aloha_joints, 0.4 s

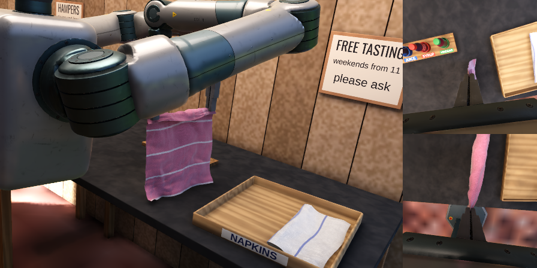R joints 108 7 -86 119 -71 87 -75, 381 66 251, 0 0 -100, 14 -99 0, 2. L joints 101 26 -86 94 -80 97 -103, 618 99 253, 1 -1 -100, 14 -99 1, 2. Torso joints 671. Base. Camera -173 -738 501, 65 71 -28, 76 -64 12
[1.759, 0.458, -1.504, 1.644, -1.401, 1.697, -1.796, 0.02, 1.890, 0.114, -1.503, 2.081, -1.244, 1.511, -1.315, 0.02, 0.671, 0.000, 0.000, 0.000]

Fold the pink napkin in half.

[1.666, 0.649, -1.567, 1.790, -1.493, 1.606, -1.857, 0.00, 1.789, -0.089, -1.613, 1.962, -1.397, 1.433, -1.245, 0.03, 0.670, 0.000, 0.000, 0.000]
